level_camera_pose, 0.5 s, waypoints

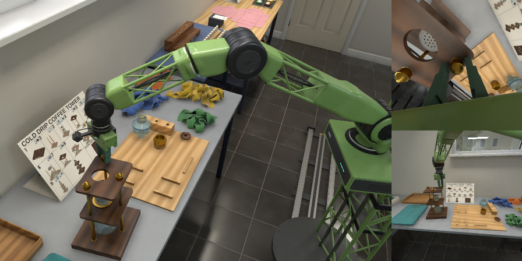R -231 870 879, 0 100 0, -68 0 74, 32. Base. Camera 1189, 7 63 78, 99 -10 0
R442718470500600500432500574032 B500500500

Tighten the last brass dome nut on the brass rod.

R442718470500600500400500502032
